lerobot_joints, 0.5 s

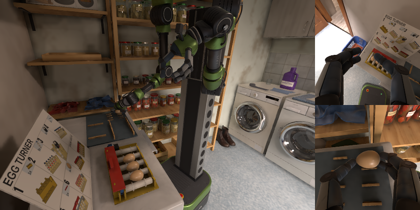R joints -1 -13 83 -65 -54 -144, 362 -391 882, -21 -69 -69, -95 31 -2, 51, tips 0 -35 145, 12 35 147, -12 31 147. L joints 23 7 139 51 -104 92, 531 301 1300, 69 12 -71, 18 -98 0, 29, tips 0 24 146, 12 -23 146, -12 -23 147. Torso joints 822. Base. Camera 879 626 1388, -63 -68 -37, -74 67 2
{"right_j1.pos": -1.3, "right_j2.pos": -12.9, "right_j3.pos": 82.5, "right_j4.pos": -65.5, "right_j5.pos": -54.0, "right_j6.pos": -143.9, "right_grip.pos": 41, "right_thumb_x.pos": 0.0, "right_thumb_y.pos": -35.2, "right_thumb_z.pos": 145.2, "right_index_x.pos": 11.5, "right_index_y.pos": 35.3, "right_index_z.pos": 146.6, "right_middle_x.pos": -11.5, "right_middle_y.pos": 31.2, "right_middle_z.pos": 146.9, "left_j1.pos": 23.3, "left_j2.pos": 7.1, "left_j3.pos": 138.8, "left_j4.pos": 50.5, "left_j5.pos": -103.9, "left_j6.pos": 92.0, "left_grip.pos": 23, "left_thumb_x.pos": 0.0, "left_thumb_y.pos": 23.7, "left_thumb_z.pos": 145.7, "left_index_x.pos": 11.5, "left_index_y.pos": -22.8, "left_index_z.pos": 146.5, "left_middle_x.pos": -11.5, "left_middle_y.pos": -22.9, "left_middle_z.pos": 146.6, "t1.pos": 822.4, "forward.pos": 0.0, "left.pos": 0.0, "turn_left.pos": 0.0}

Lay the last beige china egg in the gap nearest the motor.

{"right_j1.pos": -1.4, "right_j2.pos": -14.3, "right_j3.pos": 87.0, "right_j4.pos": -63.5, "right_j5.pos": -55.4, "right_j6.pos": -147.3, "right_grip.pos": 26, "right_thumb_x.pos": 0.0, "right_thumb_y.pos": -23.9, "right_thumb_z.pos": 143.1, "right_index_x.pos": 11.5, "right_index_y.pos": 26.3, "right_index_z.pos": 145.4, "right_middle_x.pos": -11.5, "right_middle_y.pos": 23.0, "right_middle_z.pos": 144.6, "left_j1.pos": 23.4, "left_j2.pos": 7.1, "left_j3.pos": 138.9, "left_j4.pos": 50.6, "left_j5.pos": -103.9, "left_j6.pos": 92.0, "left_grip.pos": 23, "left_thumb_x.pos": 0.0, "left_thumb_y.pos": 23.4, "left_thumb_z.pos": 145.8, "left_index_x.pos": 11.5, "left_index_y.pos": -22.9, "left_index_z.pos": 146.4, "left_middle_x.pos": -11.5, "left_middle_y.pos": -22.4, "left_middle_z.pos": 146.5, "t1.pos": 822.4, "forward.pos": -0.1, "left.pos": 0.1, "turn_left.pos": 0.0}
